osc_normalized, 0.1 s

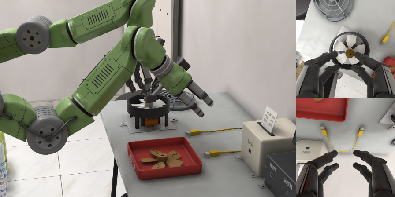R 686 -152 120, 68 6 -73, -8 100 0, 37, tips 18 -27 147, 18 27 147, -18 27 147, -18 -26 146. L 580 35 109, 4 1 -100, 42 -91 1, 39, tips 18 28 146, 18 -27 146, -18 -22 145, -18 22 145. Base. Camera 211 -1291 609, 26 90 -36, 96 -28 0

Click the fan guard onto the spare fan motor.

[0.004, 0.057, -0.004, 0.000, 0.000, 0.000, 0.41, 0.000, 0.000, 0.000, 0.000, 0.000, 0.000, 0.000, 0.000, 0.000, 0.000, 0.000, 0.000, 0.004, 0.132, 0.000, 0.014, -0.084, 0.079, 0.41, 0.000, 0.000, 0.000, 0.000, 0.007, 0.006, 0.000, -0.004, 0.007, 0.000, 0.006, 0.006, 0.000, 0.000, 0.000]
